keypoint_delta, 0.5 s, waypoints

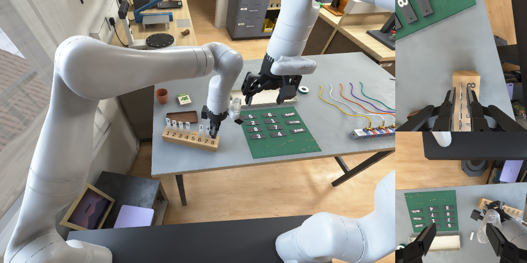R 196 365 396, 0 100 0, -100 0 -6, 85. L 68 573 440, -1 100 0, -25 0 -97, 20. Camera 659, 0 79 61, 100 0 0

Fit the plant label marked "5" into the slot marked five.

R500500500 L500514499506500520496499481
